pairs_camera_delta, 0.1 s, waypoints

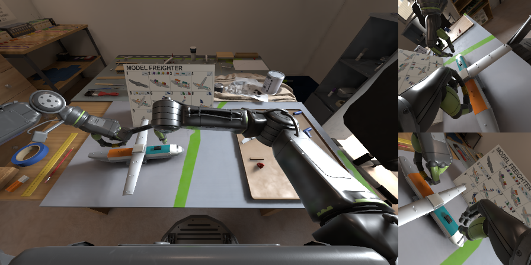R -137 27 513, 0 66 75, -47 -66 58, 5, tips 15 37 124, 23 57 125, 6 57 125, -10 40 66, -21 39 60. L -320 52 518, 0 66 75, -100 7 -6, 13, tips 17 -27 107, 17 -65 108, 6 -45 63, -10 -43 56, -22 -42 51. Base. Head 0 49. Camera 534, 0 -65 -76

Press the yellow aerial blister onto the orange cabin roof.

R: position x=-2 y=+13 z=+14 rotation rx=+0.0 ry=-0.3 rz=+0.1 grip=+1 thumb thumb_x=+0 thumb_y=+0 thumb_z=+0 index index_x=+0 index_y=-1 index_z=+0 middle middle_x=+0 middle_y=+0 middle_z=+0 ring ring_x=+0 ring_y=+0 ring_z=+0 little little_x=+0 little_y=+0 little_z=+0 | L: position x=-1 y=+14 z=+16 rotation rx=-0.1 ry=+0.0 rz=+0.1 grip=-13 thumb thumb_x=+0 thumb_y=-5 thumb_z=-3 index index_x=+1 index_y=+7 index_z=-3 middle middle_x=+0 middle_y=+0 middle_z=+0 ring ring_x=+0 ring_y=+1 ring_z=+0 little little_x=+1 little_y=+0 little_z=+0 | base forward=+0 left=+0 turn_left=+0.0 | head pan=-0.4 tilt=+0.0
